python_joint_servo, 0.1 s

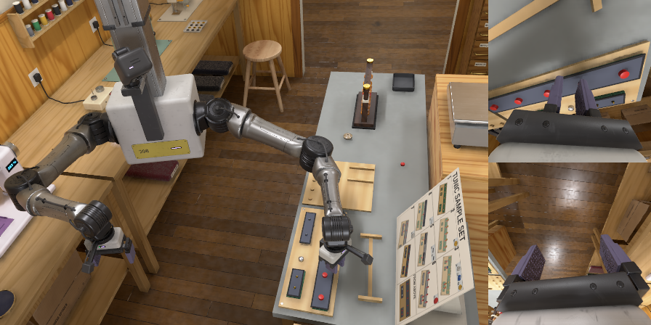R joints 98 21 -87 83 97 -97 62, 575 -71 236, 0 0 -100, 0 -100 0, 94. L joints 61 63 -57 70 76 -92 47, 543 571 66, 0 0 -100, 70 -72 0, 24. Torso joints 237. Base. Camera 1348 426 1243, -74 -8 -66, 1 99 -12
right.servo_j([1.715, 0.373, -1.523, 1.443, 1.692, -1.686, 1.081])
right.gripper.move(0.094)
left.servo_j([1.065, 1.105, -0.997, 1.225, 1.323, -1.599, 0.821])
left.gripper.move(0.024)
torso.move(0.237)
base.move(0.000, 0.000, 0.000)

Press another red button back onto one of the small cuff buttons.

left.servo_j([0.982, 1.237, -0.969, 1.316, 1.385, -1.561, 0.792])
